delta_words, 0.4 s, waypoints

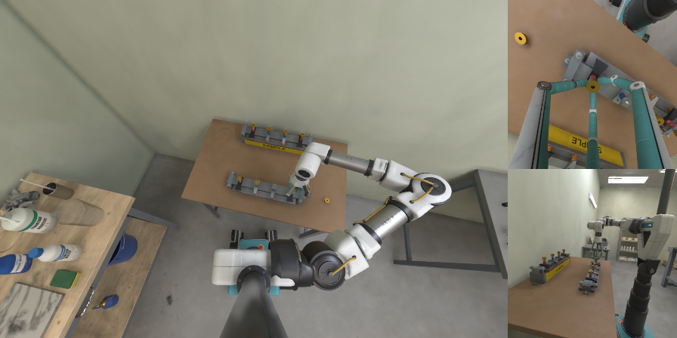R 199 926 300, 0 100 0, -98 0 21, 21, tips 0 -16 199, 17 8 199, -13 9 199. Base. Camera 1031, 0 91 41, 100 0 0

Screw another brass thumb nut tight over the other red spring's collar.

R up 1 near 1 cw 3 close 15t500515495i478490491m519489492 B500500500
